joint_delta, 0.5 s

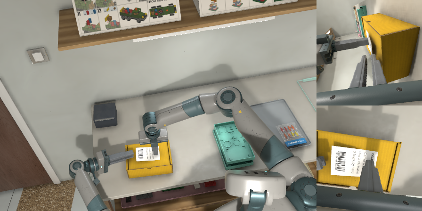R joints 99 1 -112 77 -81 71 92, 651 71 92, 8 -2 -100, -31 -95 0, 0. L joints 39 20 -1 64 97 -100 8, 683 187 105, 1 -98 -19, 7 19 -98, 12. Torso joints 669. Base. Camera -237 334 1473, 63 -21 -75, -40 -91 -7

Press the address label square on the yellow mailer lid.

R490450509424513517475500 L588586475374561435461500 T501 B500500500
